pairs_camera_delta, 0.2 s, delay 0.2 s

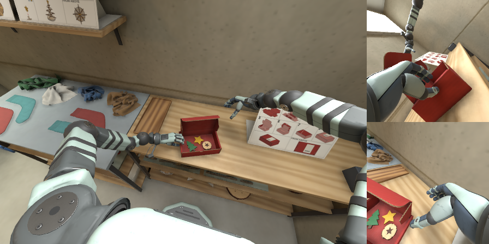R 226 -56 665, -51 60 61, -11 -75 65, 73, tips 13 -4 105, 17 82 106, 3 82 105, -11 82 102. L -18 121 745, 67 40 62, -73 46 50, 23, tips 13 -21 105, 17 -56 105, 3 -56 105, -11 -57 102. Base. Head 14 53. Camera 1523, 0 -60 -80

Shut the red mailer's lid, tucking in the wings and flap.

R: position x=-79 y=-1 z=-25 rotation rx=-1.5 ry=+12.1 rz=-12.2 grip=+3 thumb thumb_x=+0 thumb_y=-1 thumb_z=+0 index index_x=+0 index_y=+0 index_z=+0 middle middle_x=+0 middle_y=+2 middle_z=+0 ring ring_x=+0 ring_y=+2 ring_z=+0 | L: position x=-6 y=-9 z=-14 rotation rx=-0.1 ry=-1.4 rz=-1.8 grip=-1 thumb thumb_x=+0 thumb_y=+0 thumb_z=+0 index index_x=+0 index_y=+0 index_z=+0 middle middle_x=+0 middle_y=+0 middle_z=+0 | base forward=+0 left=+0 turn_left=+0.0 | head pan=+0.0 tilt=+0.1
